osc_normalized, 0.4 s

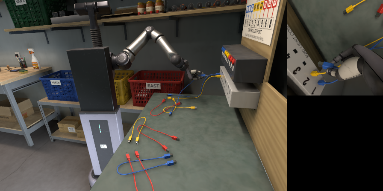R 18 -688 198, 6 -100 -8, -6 8 -100, 2, tips 12 29 104, 14 49 105, 6 38 52, -8 36 47. Base. Camera -1060 -458 521, 91 14 -39, 12 -99 -7

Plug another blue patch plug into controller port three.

[-0.090, -0.160, -0.070, -0.009, -0.115, 0.373, 1.00, 0.000, 0.013, -0.004, 0.001, -0.007, -0.002, 0.000, 0.000, 0.000, 0.000, 0.000, 0.000, 0.000, 0.000, 0.000]
